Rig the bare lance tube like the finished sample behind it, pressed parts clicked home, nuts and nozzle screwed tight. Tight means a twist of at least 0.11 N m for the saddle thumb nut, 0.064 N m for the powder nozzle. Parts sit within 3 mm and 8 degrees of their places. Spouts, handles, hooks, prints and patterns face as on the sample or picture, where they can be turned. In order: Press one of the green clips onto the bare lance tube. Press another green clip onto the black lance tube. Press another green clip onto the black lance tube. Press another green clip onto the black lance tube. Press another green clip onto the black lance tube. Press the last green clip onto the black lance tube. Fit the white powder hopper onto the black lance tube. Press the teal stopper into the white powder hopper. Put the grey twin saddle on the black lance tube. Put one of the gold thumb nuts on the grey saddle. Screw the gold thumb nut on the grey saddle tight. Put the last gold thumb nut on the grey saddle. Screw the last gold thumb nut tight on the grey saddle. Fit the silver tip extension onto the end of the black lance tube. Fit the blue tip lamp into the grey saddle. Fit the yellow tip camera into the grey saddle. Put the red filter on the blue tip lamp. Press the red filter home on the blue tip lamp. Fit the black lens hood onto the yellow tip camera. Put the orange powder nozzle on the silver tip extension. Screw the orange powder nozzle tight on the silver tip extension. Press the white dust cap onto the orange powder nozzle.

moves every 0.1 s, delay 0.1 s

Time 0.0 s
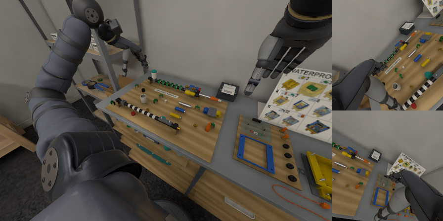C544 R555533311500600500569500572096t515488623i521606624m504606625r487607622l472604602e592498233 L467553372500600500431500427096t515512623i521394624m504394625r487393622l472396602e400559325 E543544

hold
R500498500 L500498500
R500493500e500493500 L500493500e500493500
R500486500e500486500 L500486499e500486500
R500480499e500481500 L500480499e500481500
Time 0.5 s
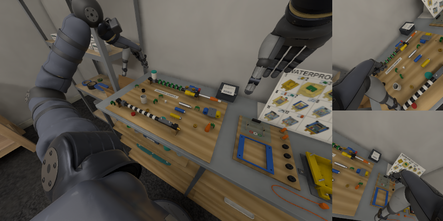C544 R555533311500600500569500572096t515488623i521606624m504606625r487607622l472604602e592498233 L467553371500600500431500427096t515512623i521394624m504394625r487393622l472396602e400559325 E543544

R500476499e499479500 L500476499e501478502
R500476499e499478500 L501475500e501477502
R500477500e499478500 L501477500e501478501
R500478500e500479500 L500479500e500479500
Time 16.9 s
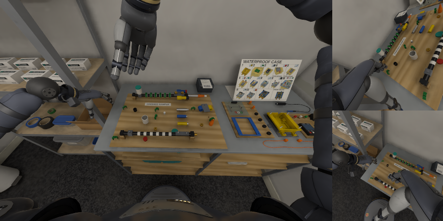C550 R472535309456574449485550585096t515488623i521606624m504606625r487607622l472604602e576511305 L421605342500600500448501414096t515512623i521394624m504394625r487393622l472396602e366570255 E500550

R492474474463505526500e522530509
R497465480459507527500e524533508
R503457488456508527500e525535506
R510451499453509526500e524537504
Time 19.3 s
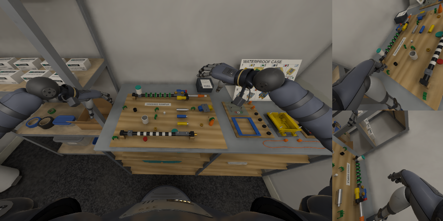C550 R554584359491585552426459553096t515488623i521606624m504606625r487607622l472604602e630574267 L421605342500600500448501414096t515512623i521394624m504394625r487393622l472396602e366570255 E500550

R527538472474512499500e506498485
R522530474478511499500e505497488
R518523477482509498500e504497490
R514518481486506498500e503498492
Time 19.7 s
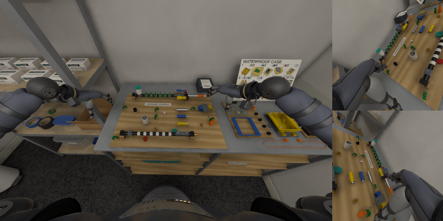C550 R568603344498599513440488579096t515488623i521606624m504606625r487607622l472604602e633573258 L420605342500600500448500414096t515512623i521394624m504394625r487393622l472396602e365570255 E500550

R510512486490505499500e502498495
R507507491494503499500e501499497
R503503496497501499500
hold
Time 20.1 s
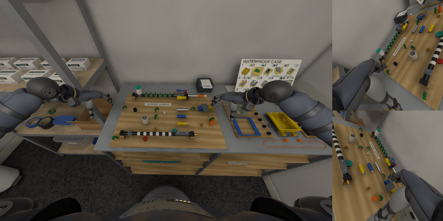C550 R572607339500600501444499583096t515488623i521606624m504606625r487607622l472604602e634573257 L420605342500600500448500414096t515512623i521394624m504394625r487393622l472396602e365570255 E500550

hold
hold
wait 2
Li499500500m500508500r500503501
Li497500500m500530494r500525500l501510505
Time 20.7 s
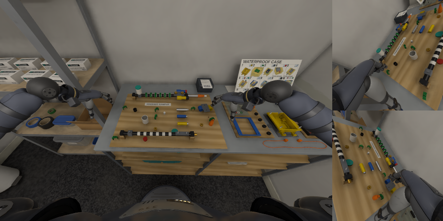C550 R572608338500600500444500583096t515488623i521606624m504606625r487607622l472604602e634573257 L421605342500600500448501414096t515512623i521394624m504394625r487393622l472396602e366570255 E500550

Li495500500m501553474r501555484l504540505
Li495500500m502553453r502560458l507563484
Lm502532456r503540445l506553458
Lm501511473r501514460l503526456
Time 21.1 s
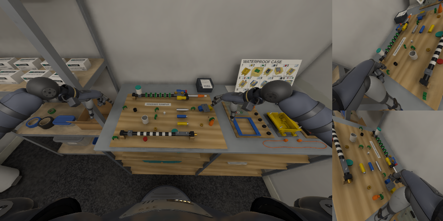C550 R572608338500600500444500583096t515488623i521606624m504606625r487607622l472604602e634573257 L421605342500600500448501414073t515512623i516395624m505452591r489454595l477448600e366570255 E500550

Lr501502483l501504471
Lr500500496
hold
Lr500500499l500500498
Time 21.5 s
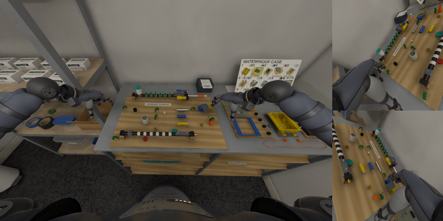C550 R572608338500600500444500583096t515488623i521606624m504606625r487607622l472604602e634573257 L420605342500600500448501414072t515512623i515395624m506457575r490460567l479461561e366570255 E500550

L501500500t500494502i500512502
L503500501t500488502i500517502
L508501503500499500500t500489501i500516501
L513503505500498501500t500489500i500511500
L519505506499498501500t500491500i500511500
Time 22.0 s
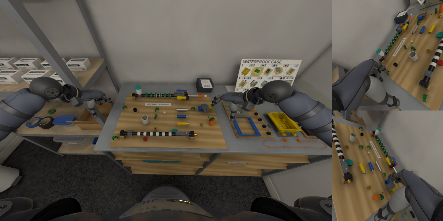C550 R572608338500600500444500583096t515488623i521606624m504606625r487607622l472604602e634573257 L423606343500600500449500414052t515501625i515412626m506457575r490460566l478461560e366571256 E500550

L524507508500497500500t500490500i500512500
L528510510500496500500t500489500i500510500
L531513511500496500500t500491500i500505500
L534516513500496500500t500491500
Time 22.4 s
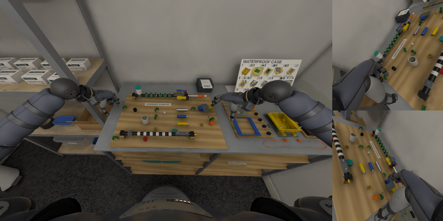C550 R572608338500600500444500583096t515488623i521606624m504606625r487607622l472604602e634573257 L434609346500600500453500412034t515489625i515424626m506457575r490460566l478461560e371579264 E500550

L536519513500496500500t500494499i501510498m500500499r500500499l501500499
L538520513500496500500t500501500i500501500r500500499
L539522514501495500500t500497499i500503499
L539523514501495500500t500498500i499495501m500500501r500500501
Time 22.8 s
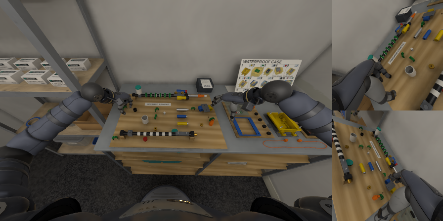C550 R572608338500600500444500583096t515488623i521606624m504606625r487607622l472604602e634573257 L450618352500600499459499409026t515484624i516429625m506457574r490460566l479461559e381589275 E500550

L539523513500496500500r500500501
L538523513500496500500
L536524513501496500500
L533524512501496500500
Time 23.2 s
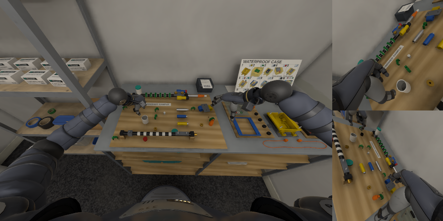C550 R572608338500600500444500583096t515488623i521606624m504606625r487607622l472604602e634573257 L466628358500600499465499406025t515481624i515425626m506457575r490460566l479461559e396598285 E500550

L530523510500496500500
L527521509500496500500
L523519508501497500500
L518516506501498500500
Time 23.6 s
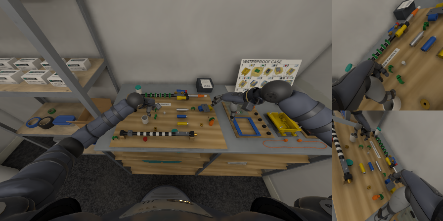C550 R572608338500600500444500583096t515488623i521606624m504606625r487607622l472604602e634573257 L479638362500600499470499404025t515481624i515425626m506457575r490460566l479461559e409604289 E500550

L511511504
L506506502500499500500
hold
hold
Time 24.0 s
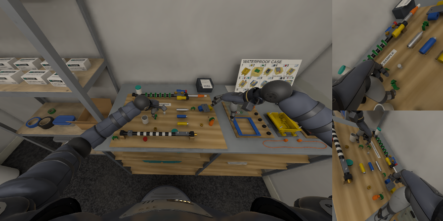C550 R572608338500600500444500583096t515488623i521606624m504606625r487607622l472604602e634573257 L484642364500600500472500404025t515481624i515425626m506457575r490460566l479461559e415607291 E500550

hold
L500502500
L500506500
L500510500
L500513500
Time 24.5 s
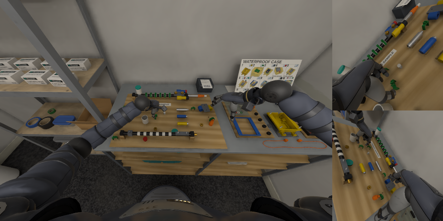C550 R572608338500600500444500583096t515488623i521606624m504606625r487607622l472604602e634573257 L484643364500600500472500404025t515481624i515425626m506457575r490460566l479461559e415607290 E500550

L500515499
L500514499
L499510500
L500506500
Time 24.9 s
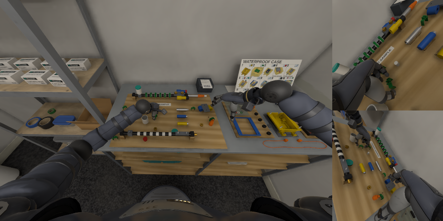C550 R572608338500600500444500583096t515488623i521606624m504606625r487607622l472604602e634573257 L484650364500600500472500404025t515481624i515425626m506457575r490460566l479461559e415609288 E500550

L500503500
hold
hold
L499501500t500496500i500505500
Lt499488500i500513500
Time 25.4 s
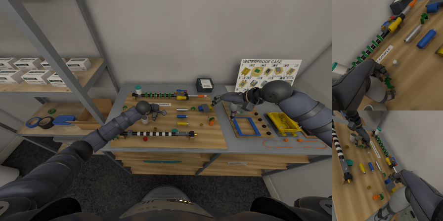C550 R572608338500600500444500583096t515488623i521606624m504606625r487607622l472604602e634573257 L484651364500600500472500404025t515481624i515425626m506457575r490460566l479461559e415609288 E500550

L499501500
Lt500498500i500504499
Lt501495499i501506498m500500498r500500498
L500500500t502491497i502510496m500500497r500500497l500500498
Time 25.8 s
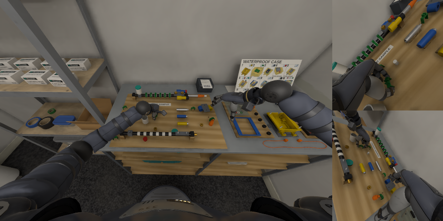C550 R572608338500600500444500583096t515488623i521606624m504606625r487607622l472604602e634573257 L483651364500600500472500404014t514474625i515433626m506457575r490460566l479461559e415609288 E500550

L500497500t501488497i501511497e497497502
L500491499t501488497i501511497m500500497r500500497l501500497
L498483496500499500500m500500497r500500497
L496477492500498500500m500500497l501499497
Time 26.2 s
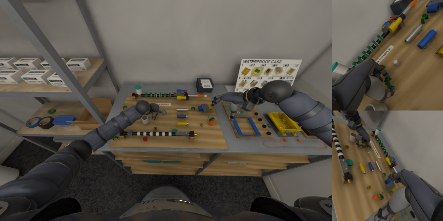C550 R572608338500600500444500583096t515488623i521606624m504606625r487607622l472604602e634573257 L483649364500600500473500404013t515474624i515434625m506457571r490460563l479461557e414608289 E500550

L490474484500496500500m500500497r500500497
L485475475500495500500
L480480467500494500500m500500497r500500497l500500498
L477485463500493500500
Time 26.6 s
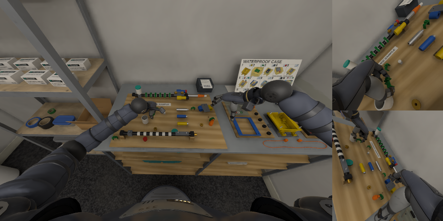C550 R572608338500600500444500583096t515488623i521606624m504606625r487607622l472604602e634573257 L478638355500600500478500402013t515474624i515434625m506457568r490460560l479460554e406607285 E500550

L476490461500492500500m500500497r500499498l500500498
L476495460499492500500e474498476
L476501461499492500500m500499498r499499499l500499499
L478505464499493500500
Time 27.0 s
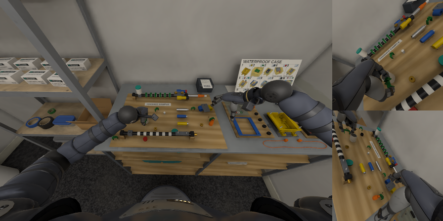C550 R572608338500600500444500583096t515488623i521606624m504606625r487607622l472604602e634573257 L469634341500600501489501401013t515474624i515434625m506457565r491460558l479460552e398607277 E500550

L484506473499495500500m500499498r499499499
L490505483499496500500
L495503492t500488497r500499499l500499499
hold
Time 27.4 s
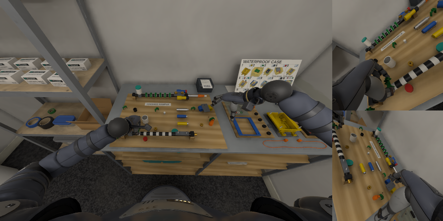C550 R572608338500600500444500583096t515488623i521606624m504606625r487607622l472604602e634573257 L462636329501600500497500400014t515474624i515434625m506455563r490459557l479459552e391607268 E500550

hold
Lr500498499
L500501500
L501502500500500501500
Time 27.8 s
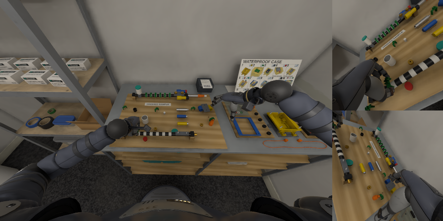C550 R572608338500600500444500583096t515488623i521606624m504606625r487607622l472604602e634573257 L461637328500600500498500400013t514473624i515434625m506455562r490457556l478458551e390607267 E500550

L501503501
L500506502
L500509501499499500500
L500511500
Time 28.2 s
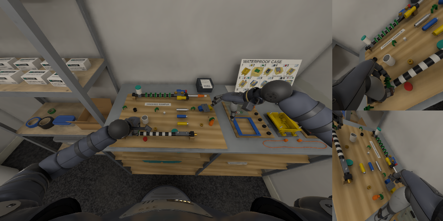C550 R572608338500600500444500583096t515488623i521606624m504606625r487607622l472604602e634573257 L462639329500600499498499400013t514473624i515434625m506455562r490457556l478458551e391608267 E500550

L500511499
L500509499
L500506500
hold
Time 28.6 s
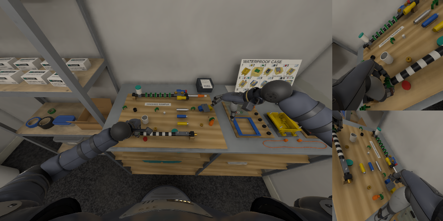C550 R572608338500600500444500583096t515488623i521606624m504606625r487607622l472604602e634573257 L462643329500600499499499400013t514473624i515434625m506455562r490457556l478458551e392609265 E500550

hold
L500501499500499500500t502484496i503516496m500500501r500500501l500500501
L500502498t504468487i506531487m500500502r500501502l501500502
L500505498500499501500t507453474i509545473
L499508498t508451472i510547470r499500500l501500500
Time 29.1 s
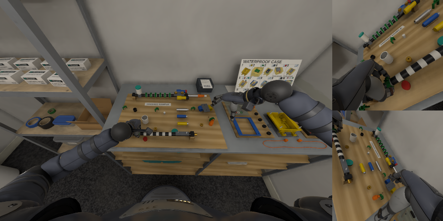C550 R572608338500600500444500583096t515488623i521606624m504606625r487607622l472604602e634573257 L462643328500600499500499400012t514472624i515434625m506456564r490457557l478458552e392609265 E500550

L499511499i511548469m500500499r500499499l500500499
L499513500499500500500
L498515501r500500499
L498517502
